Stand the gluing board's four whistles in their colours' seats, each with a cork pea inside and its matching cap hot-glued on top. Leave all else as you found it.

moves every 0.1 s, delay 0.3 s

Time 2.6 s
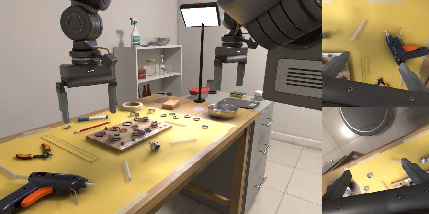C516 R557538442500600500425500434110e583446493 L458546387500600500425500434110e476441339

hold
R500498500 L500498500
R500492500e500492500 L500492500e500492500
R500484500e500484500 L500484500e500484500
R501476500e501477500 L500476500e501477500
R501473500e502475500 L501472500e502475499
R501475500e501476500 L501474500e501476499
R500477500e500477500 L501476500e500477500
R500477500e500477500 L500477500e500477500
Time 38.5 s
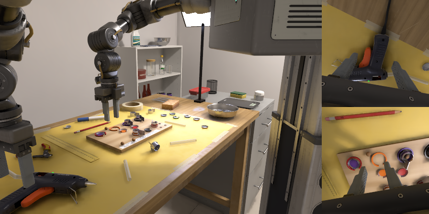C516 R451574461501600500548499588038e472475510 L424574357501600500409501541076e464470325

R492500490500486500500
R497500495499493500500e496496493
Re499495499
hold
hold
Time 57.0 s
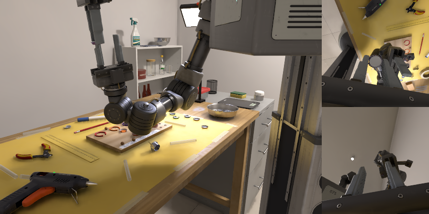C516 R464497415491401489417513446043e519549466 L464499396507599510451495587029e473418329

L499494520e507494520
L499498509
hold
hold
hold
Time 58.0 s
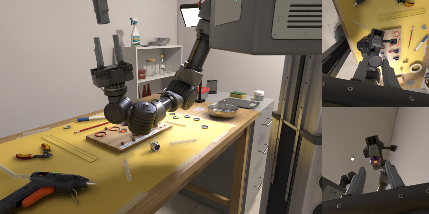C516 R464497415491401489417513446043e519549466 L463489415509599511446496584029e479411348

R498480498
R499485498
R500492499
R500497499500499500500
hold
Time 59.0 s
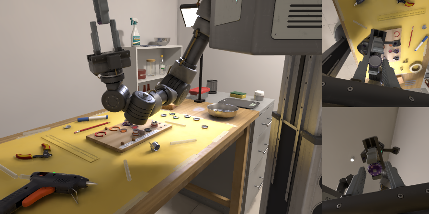C516 R462487414491401489418513444043e512546471 L463489414509599511446496584029e479411348

R500500500
hold
hold
R500500500500500500495 L501500500501500500513
hold
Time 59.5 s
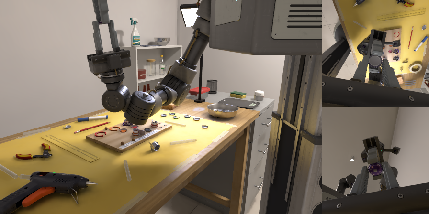C516 R462487414491401489418513444031e512546471 L463489414508599511446496584029e479411348

hold
hold
R500504500502500499500 L499498500
R498512501504500497500 L499495500
R491520502512499489500 L499489499
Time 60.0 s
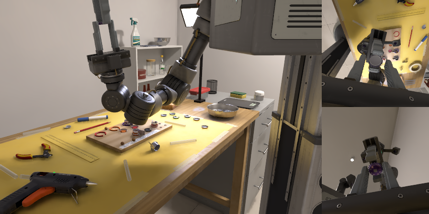C516 R462487414491401489418513444031e512546471 L463489414508599511446495584042e478411347

R481528503525499478500 L499484499
R475537505537498469500 L499483499
R474548508542498464500 L499486501
R477558513544498462500 L500491500
R482564517545498461500e504438581
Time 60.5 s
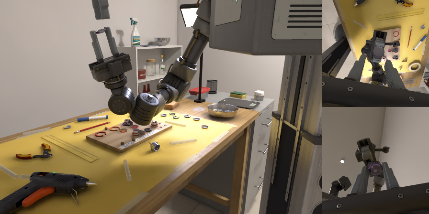C516 R459494414478406473422534447031e513544485 L462486414508599512446495584042e480409347

R488568524545499461500e502431571
R494572533545499460500
R501571542543500461500
R508569550543500462500
R514564556542501463500
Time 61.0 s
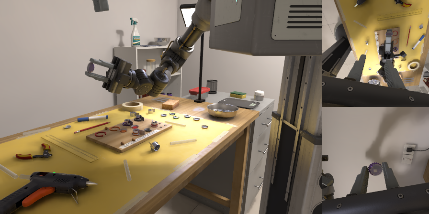C516 R448522421440476424466594497031e513517528 L462482414508599511446495584042e481407347

R518558561541501464500
R522551565541501464500
R526545570541502464500e453469481
R527538571541502465500
R524535562535502470500
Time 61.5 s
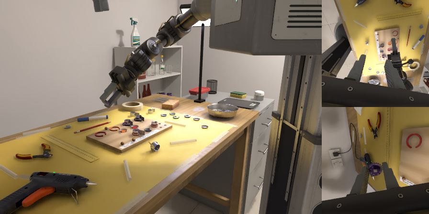C516 R452555446453566441523574563031e509489542 L462482414508599511446495584042e481407347

R518532544526502478500
R511528523515501488500
R505521507
R502512499
hold
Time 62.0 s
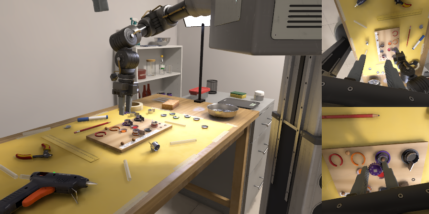C516 R463575477496600495547506588031e490481531 L462482414508599511446495584042e481407347

hold
hold
hold
hold
R500500499 L500500500
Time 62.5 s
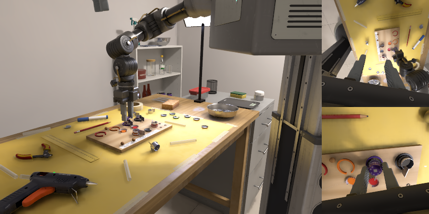C516 R464580480499600500547500588031e488484528 L462482414508599511446495584042e481407347

hold
hold
R500500499
R500501499
R500503500
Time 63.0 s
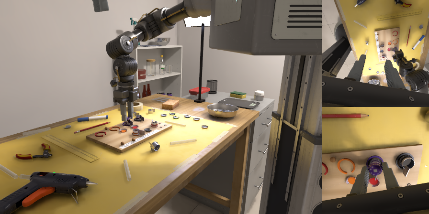C516 R464580479500600500547500588031e488484528 L462482414508599511446495584042e481407347

R500505500
R500506500
hold
hold
hold
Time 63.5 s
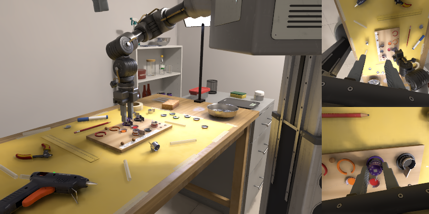C516 R464581479500600500547500588031e488485528 L462482414508599511446495584042e481407347

hold
hold
hold
hold
hold
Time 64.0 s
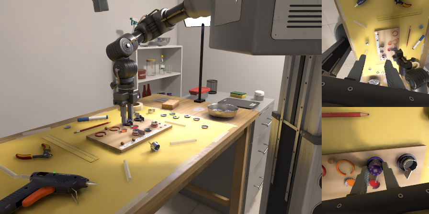C516 R464582479500600500547500588031e488486528 L462482414508599511446495584042e481407347

R500501500
R500503500500500499492
R500505500
R500505500500500500500
hold
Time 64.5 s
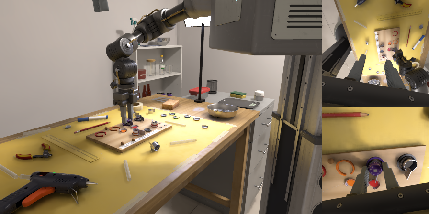C516 R464583479500600500547500588031e488486528 L462482414508599511446495584042e481407347

R500505500500500500504
hold
hold
hold
hold
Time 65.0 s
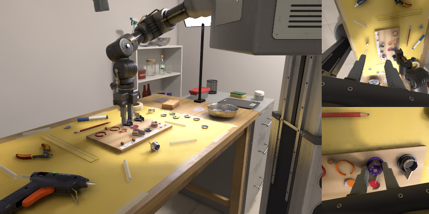C516 R464583479500600500547500588031e488486527 L462482414508599511446495584042e481407347

hold
hold
hold
R501503501 L497506497499499500500
R501501501500500500511 L493514492499498500504
